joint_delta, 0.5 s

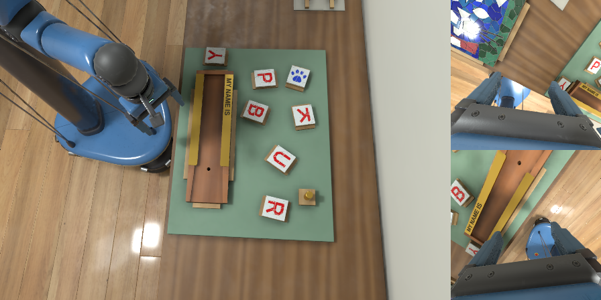R joints 51 -11 123 5 -104 -165, 287 -441 982, 15 -6 -99, -89 -43 -11, 94. L joints -31 27 91 0 -111 -148, 527 -51 1063, 10 -7 -99, 1 -100 7, 94. Torso joints 816. Base. Camera 370 -814 1733, 5 31 -95, 96 -29 -5

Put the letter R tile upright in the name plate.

R520542460519536669476 L499500500499500501500
